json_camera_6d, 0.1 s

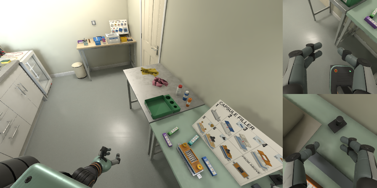R 722 492 558, 36 31 88, 85 27 -45, 51, tips 0 -35 145, 12 33 146, -12 34 147. L -159 336 614, 22 10 97, 95 21 -24, 38, tips 0 28 145, 12 -28 147, -12 -27 146. Base. Camera 823, 0 -74 -67
{"right": {"position": [0.722, 0.492, 0.558], "rotation": [0.376, -0.911, 0.168, 0.853, 0.270, -0.447], "gripper": 0.051, "thumb": [0.000, -0.035, 0.145], "index": [0.012, 0.033, 0.146], "middle": [-0.012, 0.034, 0.147]}, "left": {"position": [-0.159, 0.336, 0.614], "rotation": [0.232, -0.971, 0.051, 0.948, 0.214, -0.236], "gripper": 0.038, "thumb": [0.000, 0.028, 0.145], "index": [0.012, -0.028, 0.147], "middle": [-0.012, -0.027, 0.146]}, "base": [0.000, 0.000, 0.000]}

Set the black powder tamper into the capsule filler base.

{"right": {"position": [0.768, 0.472, 0.573], "rotation": [0.443, -0.894, 0.066, 0.805, 0.365, -0.467], "gripper": 0.052, "thumb": [0.000, -0.036, 0.145], "index": [0.012, 0.033, 0.146], "middle": [-0.012, 0.035, 0.147]}, "left": {"position": [-0.160, 0.336, 0.615], "rotation": [0.232, -0.971, 0.051, 0.948, 0.214, -0.236], "gripper": 0.038, "thumb": [0.000, 0.028, 0.145], "index": [0.012, -0.028, 0.146], "middle": [-0.012, -0.027, 0.147]}, "base": [0.000, 0.000, 0.000]}
